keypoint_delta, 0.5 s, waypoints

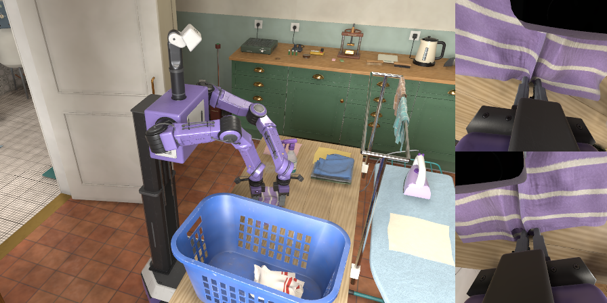R 128 1218 1469, 0 100 -1, 6 -1 -100, 13. L 261 1217 1478, 0 100 0, -3 0 100, 14. Base. Camera 2032, 0 53 85, 100 1 0

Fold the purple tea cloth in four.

R501502500499500496498500505 L500501500501500490500500510 B500500500
